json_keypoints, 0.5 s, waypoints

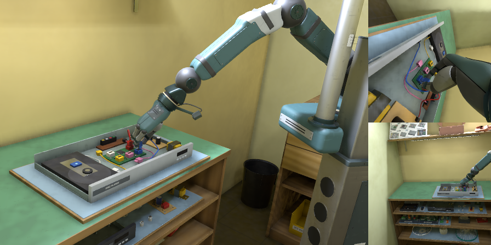R 99 682 58, 45 18 -88, -55 83 -11, 4, tips 16 34 124, 16 61 125, 6 44 68. Base. Camera -882 891 490, 89 -31 -33, -29 -95 10
{"arm": {"points": [45.7, 660.3, 162.7, 105.8, 672.6, 58.9, 92.8, 692.0, 56.3], "thumb": [15.8, 34.0, 124.0], "index": [15.9, 61.3, 124.7], "middle": [6.2, 43.7, 67.6]}, "base": [0.0, 0.0, 0.000]}

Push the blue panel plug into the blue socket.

{"arm": {"points": [46.9, 664.5, 160.1, 106.3, 678.1, 56.3, 95.3, 694.6, 54.0], "thumb": [15.9, 38.2, 123.0], "index": [16.3, 57.7, 123.6], "middle": [6.1, 43.6, 67.8]}}
